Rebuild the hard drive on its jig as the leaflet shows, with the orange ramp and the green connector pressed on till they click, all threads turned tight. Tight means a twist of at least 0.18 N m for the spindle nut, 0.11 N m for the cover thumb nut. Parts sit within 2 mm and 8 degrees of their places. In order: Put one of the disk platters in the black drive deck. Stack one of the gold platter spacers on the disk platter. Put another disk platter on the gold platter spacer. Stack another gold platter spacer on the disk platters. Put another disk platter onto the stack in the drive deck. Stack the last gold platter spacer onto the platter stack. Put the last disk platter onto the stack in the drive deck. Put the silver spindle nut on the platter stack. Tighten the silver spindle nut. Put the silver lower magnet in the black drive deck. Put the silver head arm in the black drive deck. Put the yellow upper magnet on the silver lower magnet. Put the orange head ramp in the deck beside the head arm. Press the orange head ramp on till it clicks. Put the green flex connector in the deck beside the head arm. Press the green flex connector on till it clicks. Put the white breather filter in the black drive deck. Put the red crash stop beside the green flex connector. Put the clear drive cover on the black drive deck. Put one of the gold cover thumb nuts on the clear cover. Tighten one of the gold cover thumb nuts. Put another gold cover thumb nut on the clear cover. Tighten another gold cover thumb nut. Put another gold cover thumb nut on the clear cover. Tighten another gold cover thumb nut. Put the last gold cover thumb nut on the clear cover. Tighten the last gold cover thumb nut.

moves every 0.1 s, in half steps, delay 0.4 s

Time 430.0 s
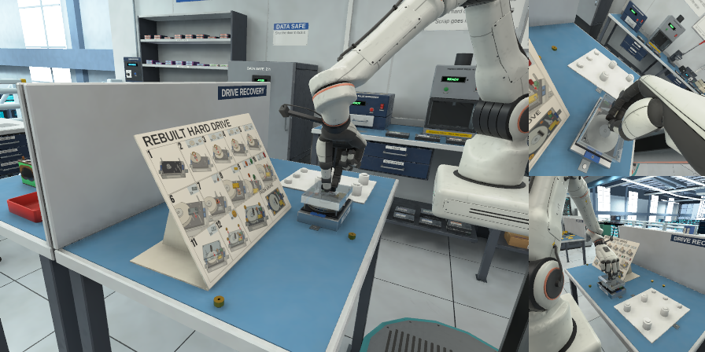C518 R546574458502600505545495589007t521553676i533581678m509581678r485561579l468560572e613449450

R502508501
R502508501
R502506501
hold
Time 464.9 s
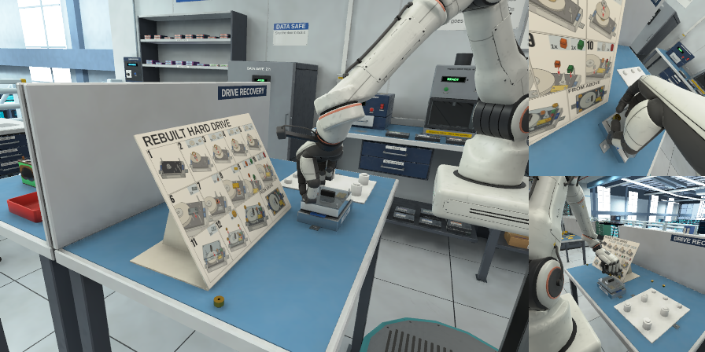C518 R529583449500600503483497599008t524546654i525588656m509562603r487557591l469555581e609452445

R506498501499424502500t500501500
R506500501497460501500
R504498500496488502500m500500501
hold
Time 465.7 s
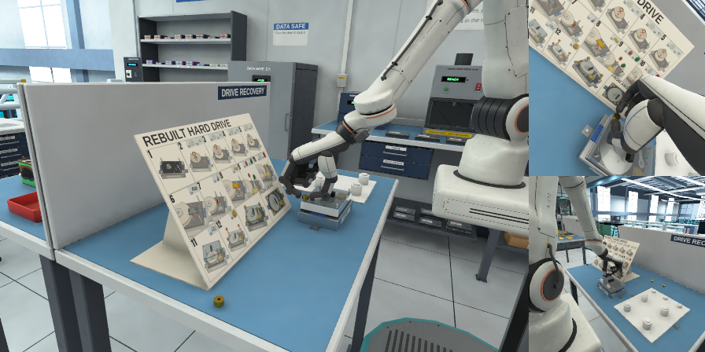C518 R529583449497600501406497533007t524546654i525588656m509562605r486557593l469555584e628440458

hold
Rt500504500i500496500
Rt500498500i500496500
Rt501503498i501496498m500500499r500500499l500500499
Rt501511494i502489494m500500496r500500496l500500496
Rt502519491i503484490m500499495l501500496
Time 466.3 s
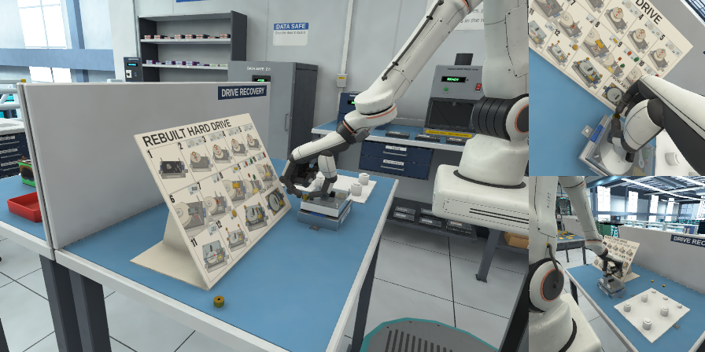C518 R529583449497600500406497534003t524549654i525585656m509562605r486557594l470555585e629440458

R502498501500502500500i503484491m500500495r500500496l501501496
R500498500500532500500t502518492i503483491m500500495r500500496l501501496
R500498500500568500500m500500496r500501496
R501500498500590500500t503519491m500500496r500501496l501501497
R501500498501602498500m500500496r500501496l500501497
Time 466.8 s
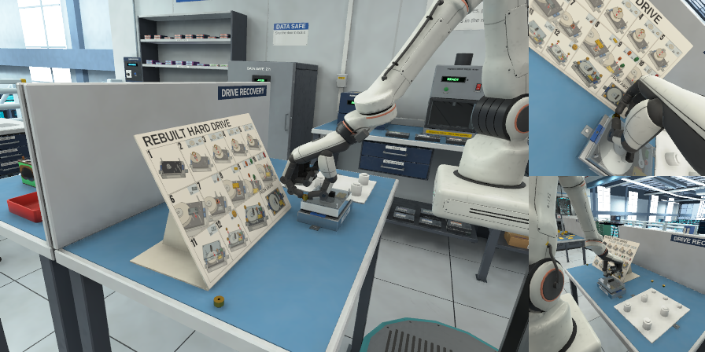C518 R529583449497600500406497534000t525551653i526583655m509561601r486557590l470555581e629440458

R501500498499606497500m500500496r500501496l500501497
R501500498499606497500m500500496r500501496l500501497
R501500498499606497500
R500502500499606497500m500501497r499502498l500501498
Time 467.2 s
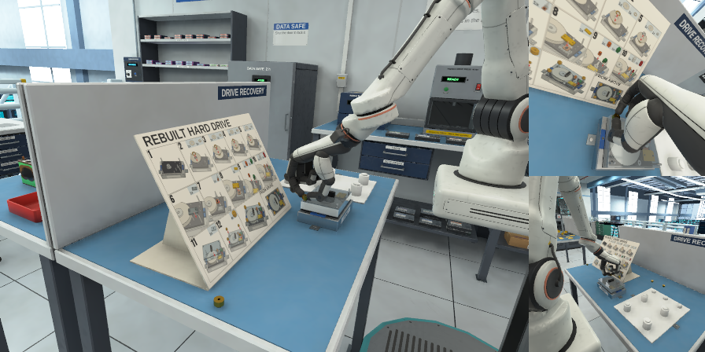C518 R529583449497600502436497576000t524550654i526582656m509562595r486558585l470557577e624442453

R498502499498606499500
R498502499498606499500m500502498r499502499l500501499
R497502501498606499500
R497502501498606499500
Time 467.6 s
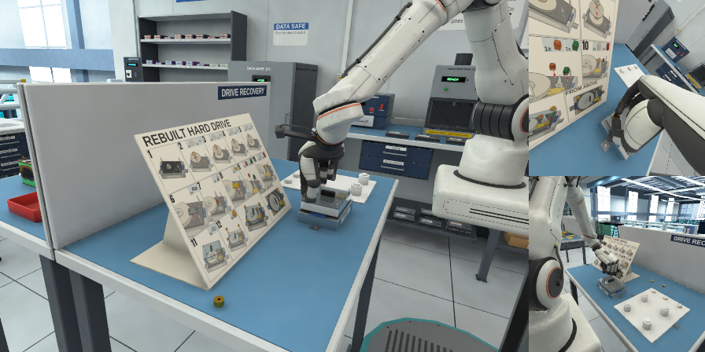C518 R530583449500600503510497599000t524550654i526582656m509562591r486559581l469558573e609453444

R497502501498606499500
R498502503496606500500
R498502503497604501500
R498502503497606501500
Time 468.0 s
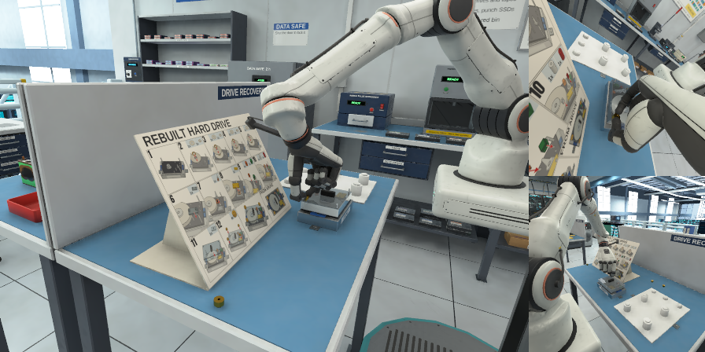C518 R530583448502600503578496563001t524551654i526582656m509564588r485561580l469559572e594466445

R500500504497584501500
R500500504497540501500
hold
hold
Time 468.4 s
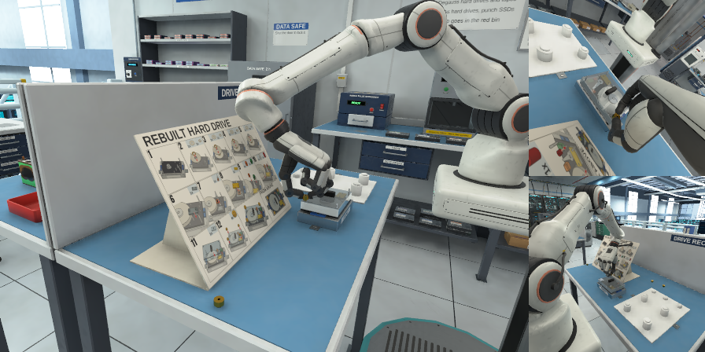C518 R529583447504600501599496488001t524551654i526582656m509564588r485561580l469560572e586474455

hold
R502500504499500502500
hold
hold
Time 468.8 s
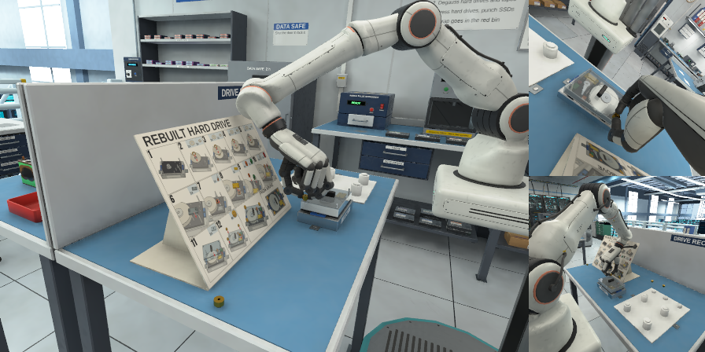C518 R529583447504600499592496461001t524551654i526582656m509564588r485561580l469560572e586473461

R501500503500496500500t502509496i502491496
R502500504500490500500t500499500i500499500
R502500504499478502500i500501500
R503500502499462502500t500498500i500502500
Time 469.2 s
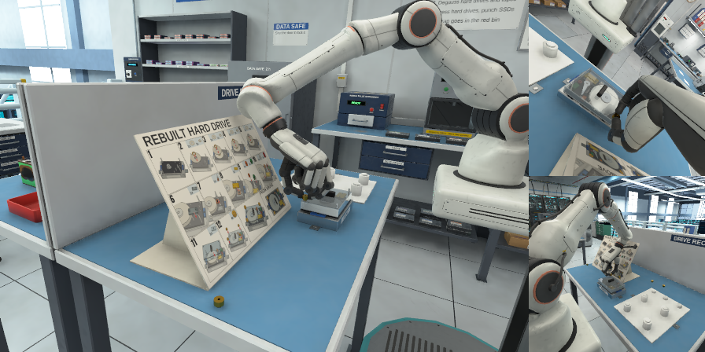C518 R529583447504600499592496461001t524551654i526582656m509564588r485561580l469560572e586473462

R504500500502432501500t500498500i500502499
R504500500502402501500t500497500i500502499
R506500499503388499500t500497500
R504498500504386500500
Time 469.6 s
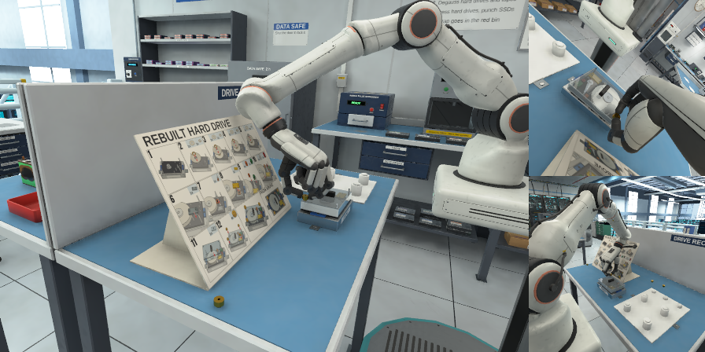C518 R529583448503600498596496472003t524550654i525584657m509564588r485561580l469560572e586473461

R504498500503384502500t500499500m500498506r500499502l501497503
R506496501503386502500m500497510r500497509l500498504
R505496503504386500500m499499512r501499507l500497508
R503496502503386502500m499500509r501499504l500500505
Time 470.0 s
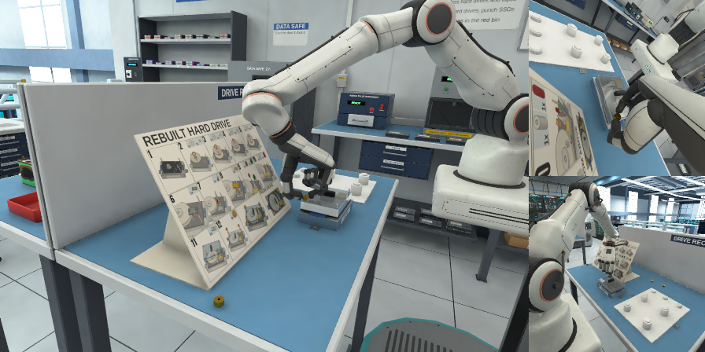C518 R529583448503600500590497544007t524546654i525587656m509564588r485561580l469560572e588472451

R503496502503386502500i499501501m500501506r500500503l501500503
R503496502503386502500l501500502
R503496502501390503500m500500503r499500503l501500502
R502496504501392503500t500500501r500500503l500500502
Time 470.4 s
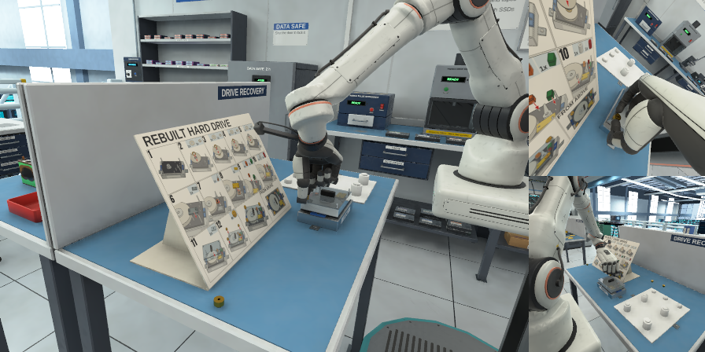C518 R529583449501600502515498599007t524546654i525587656m509562601r486559587l469556580e605456444

R503498502501398503500i500499500r500500503l500500502
R503498499499406502500
R504498500499426502500t500501500r500499502l501499501
R506498501497462501500l501499501
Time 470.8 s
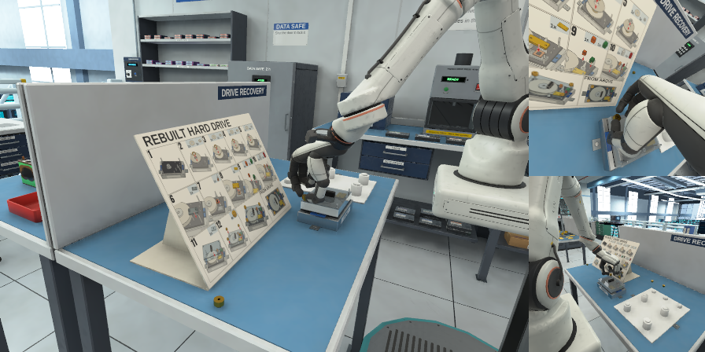C518 R529583449499600503444497583008t524546654i525588657m509562605r486558590l469557582e618446448

hold
R502498501499500502500
hold
R503498502499500502500
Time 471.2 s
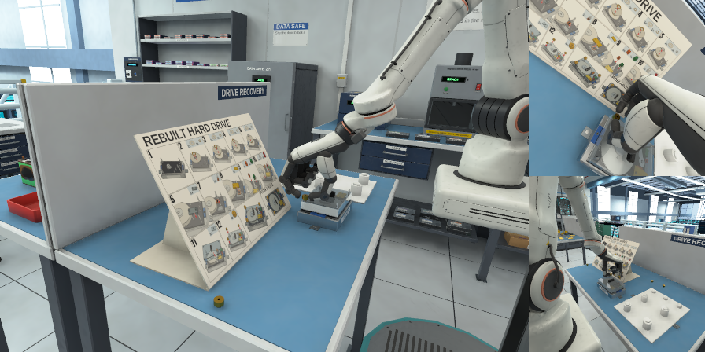C518 R529583449498600502406497535007t524546655i525588657m509561605r486557593l469556584e627440457

hold
R502498501
hold
R502498501t500505500i501494500
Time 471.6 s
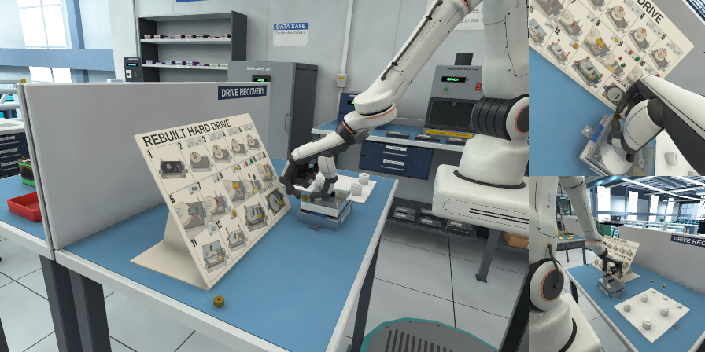C518 R529583449497600501406497534007t524546655i525588657m509561605r486557594l470555584e628440458

hold
Ri501494500
Rt500501499i500497498
Rt501508495i501490494m500500497r500501497l501501498
Rt502516491i503483490m500499495r500500496l501501496
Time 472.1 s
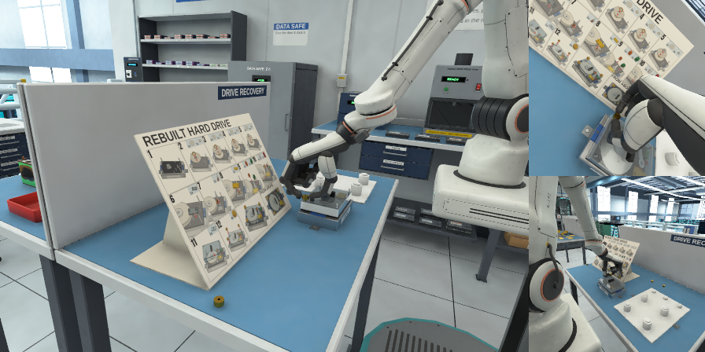C518 R529583449497600501406497534002t524549655i525584658m509561605r486557594l470555584e628440458

R502498501500518500500t503518490i504481489r500500496
R500496500500554500500t503518492i504481490m500500495r500500496l501501496
R501496498500582500500t502518491m500500495r500500496l501501497
R501496498500598500500r500501496l500501497
R499496497501604498500t504519491m500500496r500501496l500500497
R499496497501604498500m500500496r500501496l500501497
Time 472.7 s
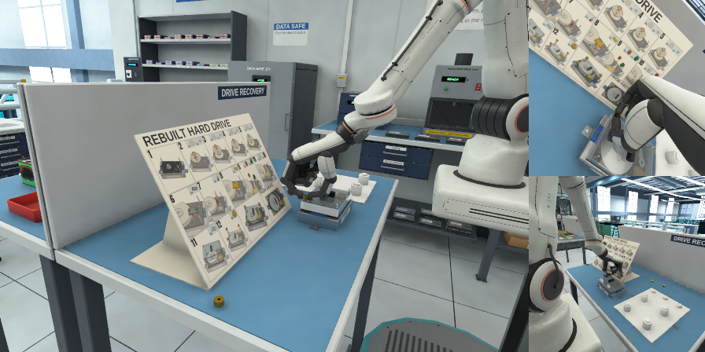C518 R529583449497600501408497538000t525551654i526582656m509561601r486557590l470556581e628440457

R499498497499606497500
R499498497499604497500t507519491m500501496r499501496l500501497
R498498499499606497500
R496498500499604497500
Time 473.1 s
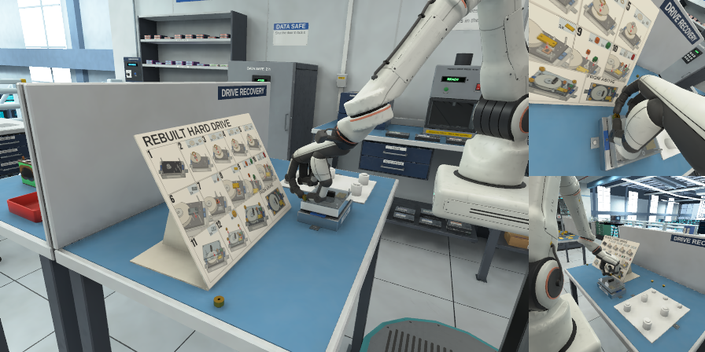C518 R529583449498600502454497588000t522550654i531580656m509561596r486558585l470558577e618446449

R496498500498606499500t507519490m500502498r500502499l500501499
R496498500498606499500
R496498502498606499500
R496498502497604501500
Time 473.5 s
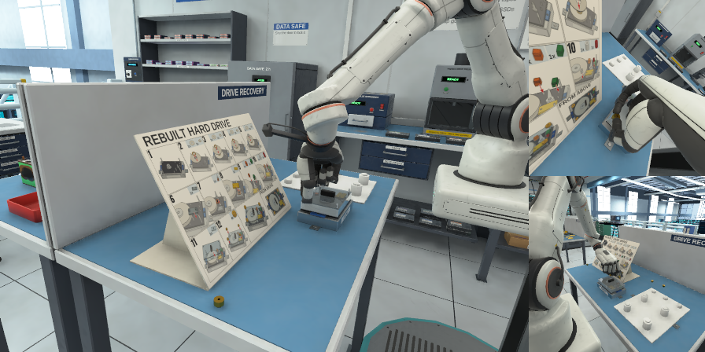C518 R530583448501600504540496592000t522551654i531581657m509562590r486559580l469559573e598462444

R497498505497608501500
R497496505496608500500
R499496506496594500500
R499496506497556501500
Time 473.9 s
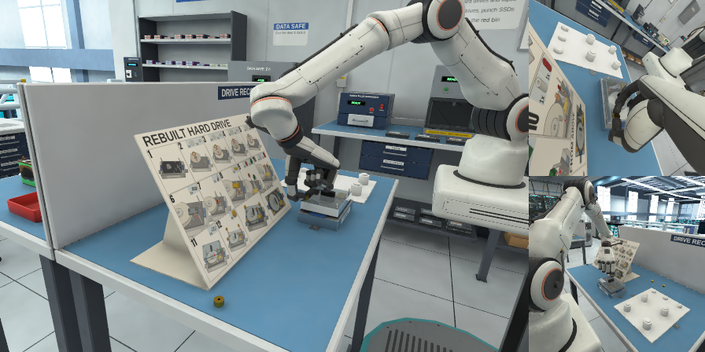C518 R529583447503600503590496544000t523551654i531581657m509564589r486560580l469560572e589471448

Rt507519491i499482489r499501499
R502496504498502503500
hold
Ri497481488
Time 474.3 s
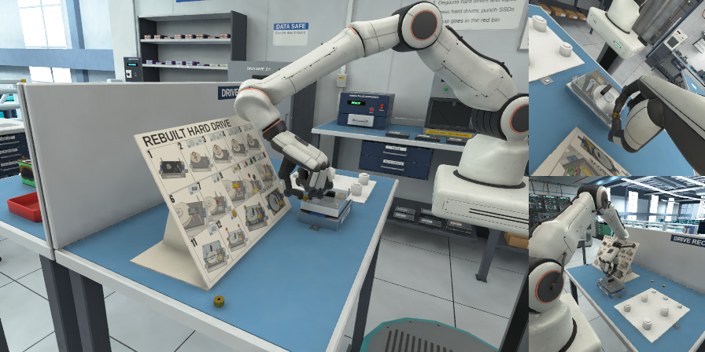C518 R529583447504600500595496470000t524551654i531581657m509564589r486560580l469560572e585474460

R503498507500500500500
hold
Rt505519491i503483491
Rt503514494i502488494
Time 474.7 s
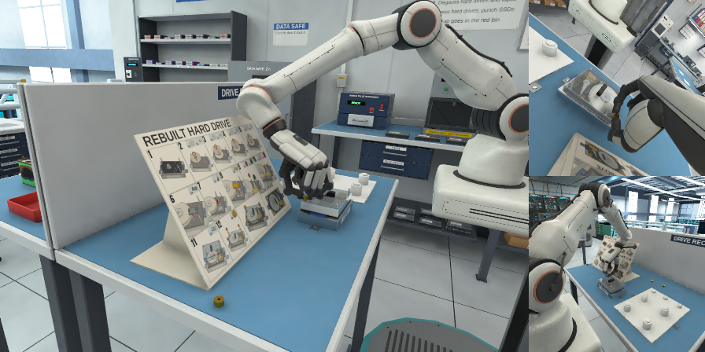C518 R529583447504600498592496461000t525551654i533581657m509564589r485561579l469560572e586473461

R501496506500496500500t500504498i500496498
R501496506500488500500t499499500i500500499
R502498504501478503500t499498500i500500499
R502498504501460503500t500498500i500501499
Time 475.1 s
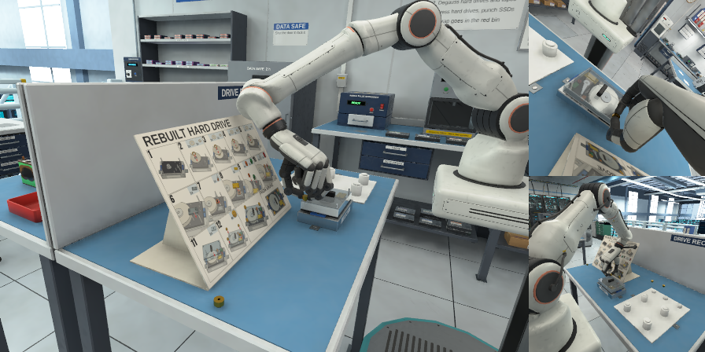C518 R529583447504600498592496461001t528550654i526581657m509564589r485561579l469560572e586473462

R503498502502428501500t500497500i500501499
R503500502502400501500t500496500i500502499
R504500500503386499500t500498500
R506498501503384499500
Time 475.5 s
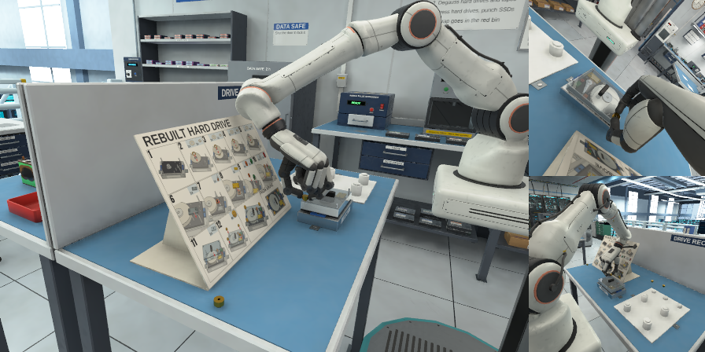C518 R529583447503600498595496469003t527549654i525584657m509564589r485561579l469560572e586473460

R504496500504386500500t500501500i500502500m500499504r500499502l500499502
R505496503503384502500t499500500i500501500m500498509r501495505l501496504
R503496502503386502500t498500500m500497511r501497508l500498505
R503496502503388502500m500499510r501499505l501498508
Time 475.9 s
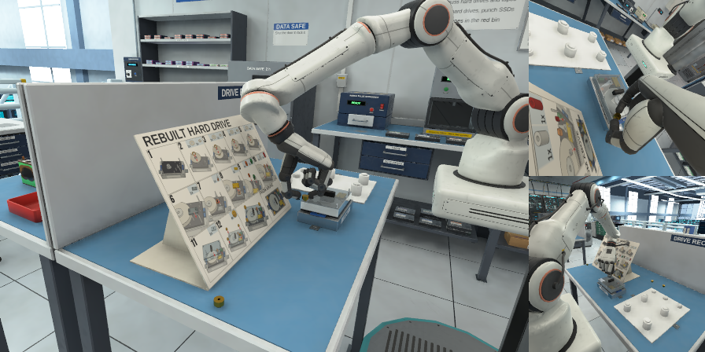C518 R529583448503600500589497545008t527545654i525586656m509564589r485561579l469560572e590469448

R503496502503386502500m500500507r500500504l501499506
R505496503503386502500t499500500m500500503r499500503l501500504
R502496504501388503500m500501503l501500503
R501498503501390503500r500500503
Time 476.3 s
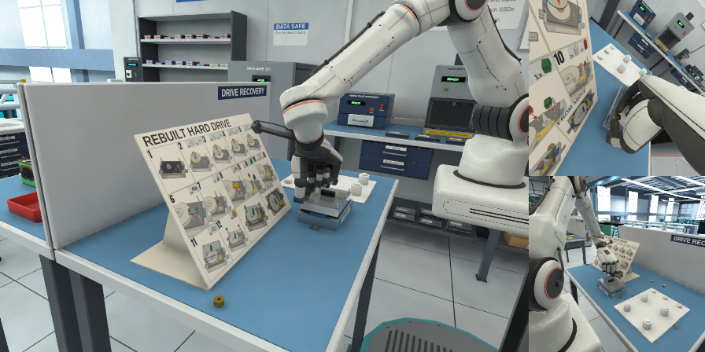C518 R529583449501600502534498594007t526546654i525588656m509561597r486557584l469557576e601459444

R503498502501398503500r500500503
R504498500501404503500r500500503l500499501
R506498501499430502500r500500503
R506500501497468501500
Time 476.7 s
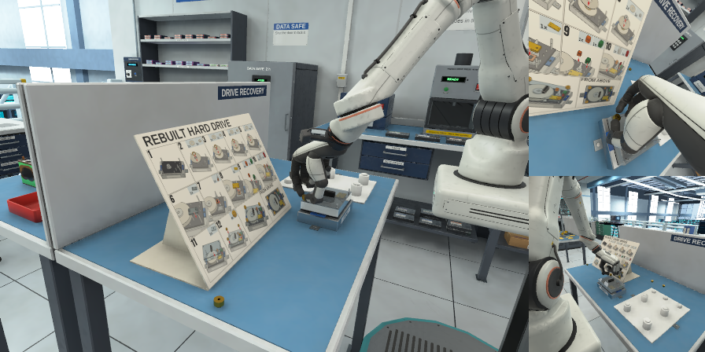C518 R529583449499600503451497587007t525546654i525588656m509561604r486557589l469556582e618446449

Rl501500500
hold
hold
hold
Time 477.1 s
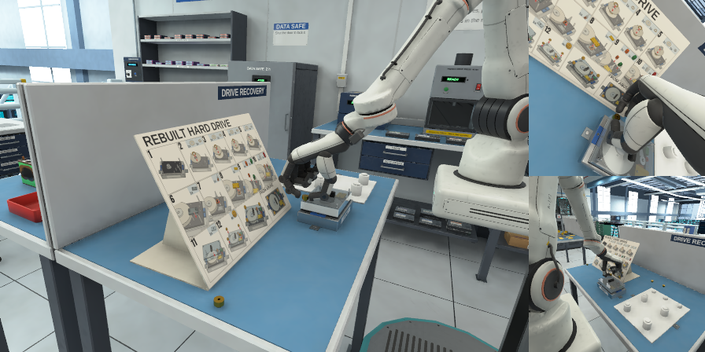C518 R529583449498600502407497537008t525546654i525588656m509562605r486557593l469555584e628440457

Rt500505500i500495500
hold
hold
Rt500499500i500499500
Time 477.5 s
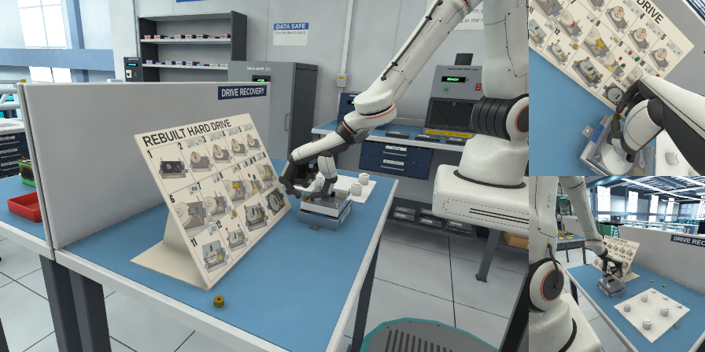C518 R529583449497600501406497534008t525546654i525588656m509562605r486557594l470555584e628440458

R502498501t500505497i501493497m500500498r500500498l500500498
Rt502513494i503486493m500499495r500500496l501500496
Rt502519491i504482490r500500496
Rm500500495r500500496l501501496
R502498501500520500500t503519491i503482490m500500495r500500496l501501496
R502496501500556500500r500500496
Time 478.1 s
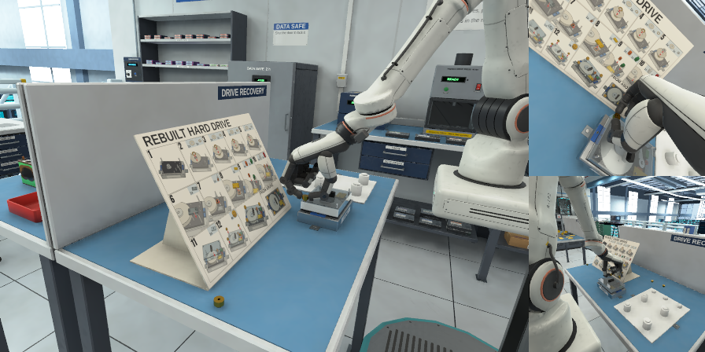C518 R529583449497600501406497534002t525549654i525584657m509562605r486557594l470555584e628440458

R503496499500584500500m500500496r500501496l500501497
R501498498500598500500m500500496r500501496l500501497
R499498497501604498500
R499498497499606497500t505520490m500501496r499501496l500501497
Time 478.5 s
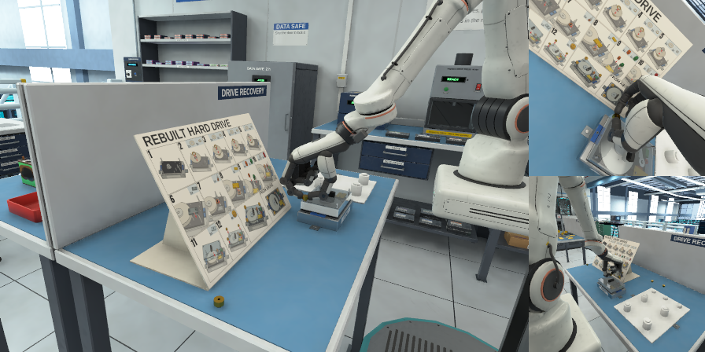C518 R529583449497600501408497540000t524550654i529582656m509561598r486557588l470556579e628440457

R499500497499606497500
R499500497499606497500
R498500499498606499500i498483489m500502498r500502499l500501499
R497500501498604499500
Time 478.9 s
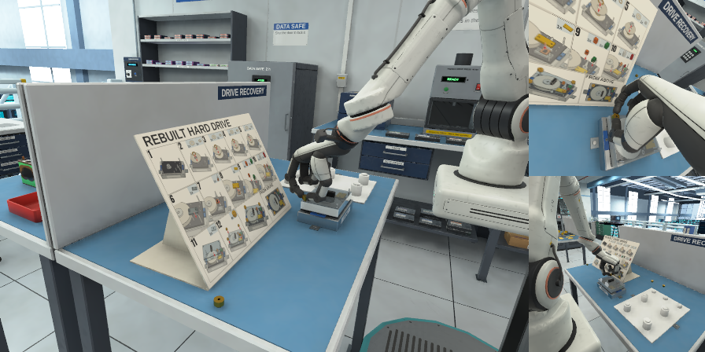C518 R530583449498600503455496589000t523550655i532581657m509561593r486558583l470557575e618446448

R496500500497604498500
R494500501497606498500t506520489i496483489r499502499
R495500504498606499500
R498500503497606501500
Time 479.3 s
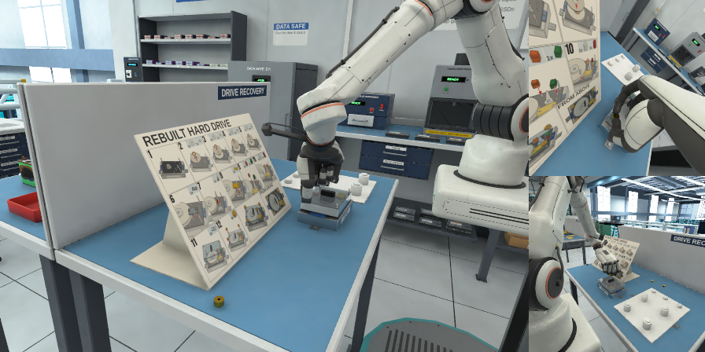C518 R530583448500600504533496594000t524550655i532581657m509563590r486559580l469558573e602459443

R499500502497606501500t506520490i504483490
R498500503496608500500
R500500504496594500500
R501498506497552501500t505519490i501482490
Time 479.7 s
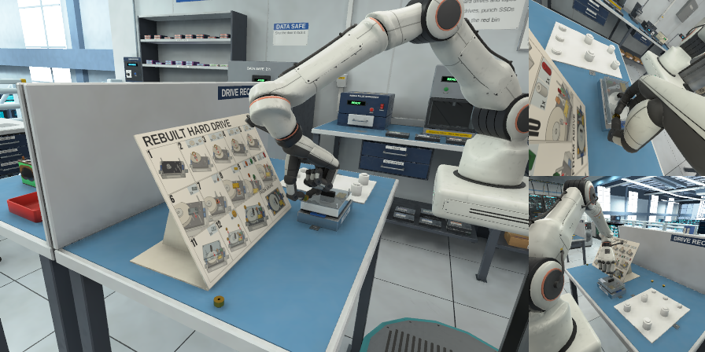C518 R529583448503600503591496542001t524550654i526582657m509564589r486561580l469559572e589471449

hold
hold
Ri497481489
hold
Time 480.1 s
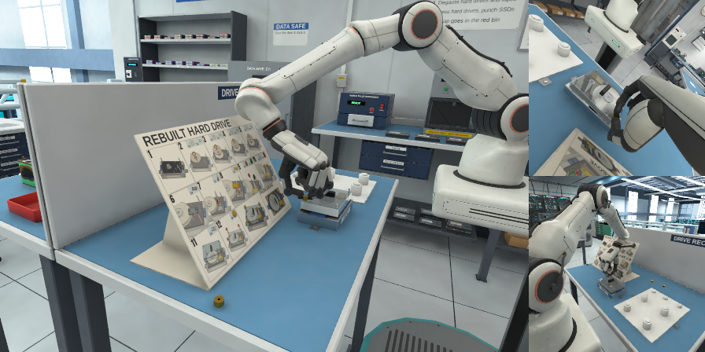C518 R529583447504600500595496468001t525551654i529582657m509564589r485561580l469559572e586473460

hold
R505500508500496500500t507518491i493482488
R505500508500490500500t503508496i492487492
R504500505500478500500t501500500i501500500
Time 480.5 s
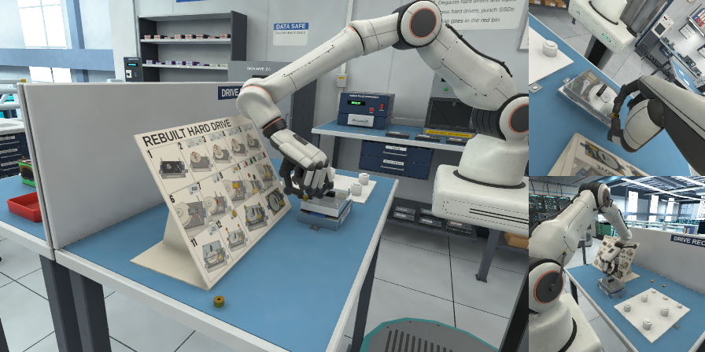C518 R528583447504600499592496461000t525551654i536580656m509564589r485561580l469559572e586473461

R501500503500462500500t500499500
R502502504502430501500t500499500i505501500
R506502501502402501500t500498500i502502500
R507498497502388501500t501496500i501505500m500499503r500499502l500499502
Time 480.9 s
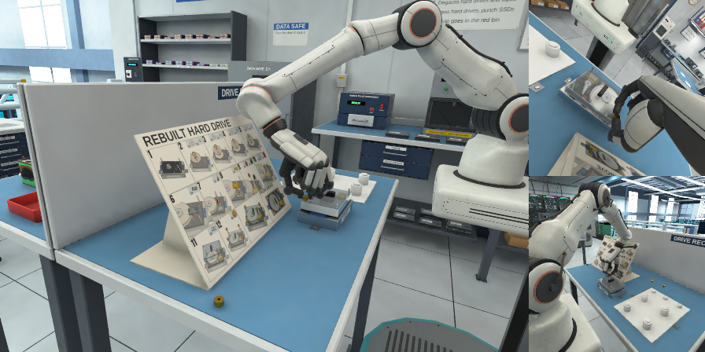C518 R529583448504600499594496466001t524550655i530581657m509564589r485561580l469559572e586473460

R506496499503384499500t500496500i495506500m500499508r500500505
R506498501504386500500t500497500l500499502
R505498503504384500500t500499500i493503500m500499508r500500505l502496505
R505496503503382502500t500501500i495501500m500499507r501495506l502498508
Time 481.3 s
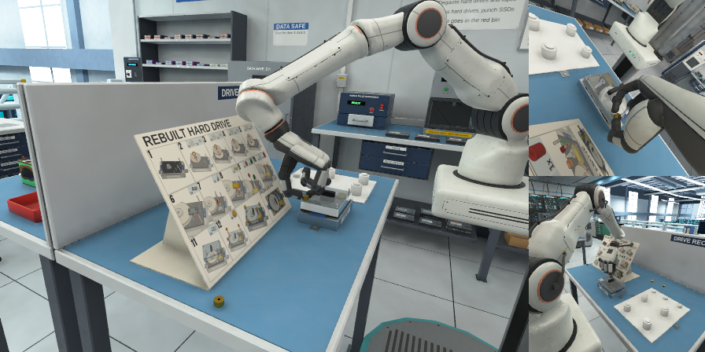C518 R529583448503600499599497512003t524549655i537581657m509564589r485561580l469559572e586473454

R503496502503384502500t500501500m500499507r500496506
R503496502503384502500i497500500r500498505
R503496502502384501500i497500500m499500503r500500503l500500503
R502496504502388501500r500500503
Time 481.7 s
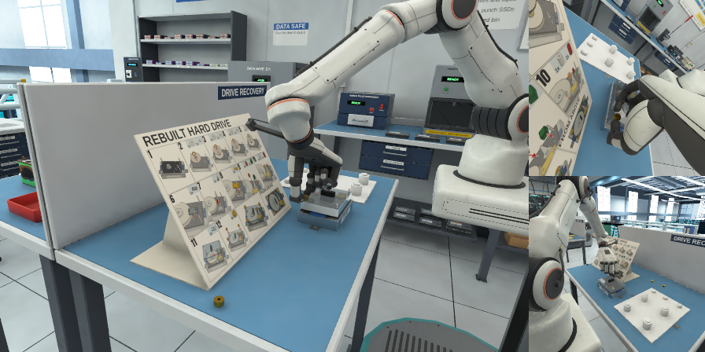C518 R529583448502600502555497583009t524545655i531587657m509563597r486561585l469557576e597463445

R502498504501392503500m500500501
R503498502501396503500
R504498500501404503500
R504498500499426502500
